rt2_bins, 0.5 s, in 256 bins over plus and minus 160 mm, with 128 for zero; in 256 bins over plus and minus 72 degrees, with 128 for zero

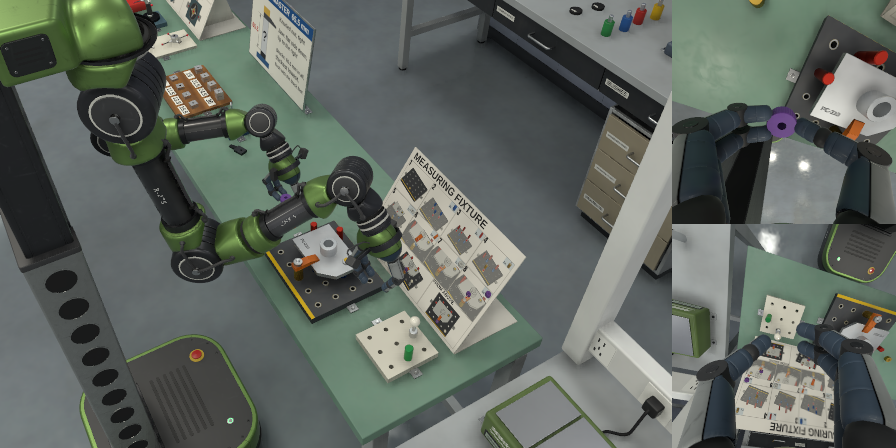R 423 -464 319, 0 0 -100, -36 93 0, 28, tips 0 -23 146, 12 22 146, -12 22 147. L 446 -12 141, 0 1 -100, 29 -96 -1, 21, tips 0 19 129, 12 -20 130, -12 -19 130. Base. Camera -77 -1159 1367, 35 60 -72, 86 -50 0

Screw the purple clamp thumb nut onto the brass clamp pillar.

0 128 128 128 128 128 128 198 128 128 128 128 128 128 128 128 128 100 42 109 129 128 135 244 128 128 128 128 128 128 128 128 128 128 128 128
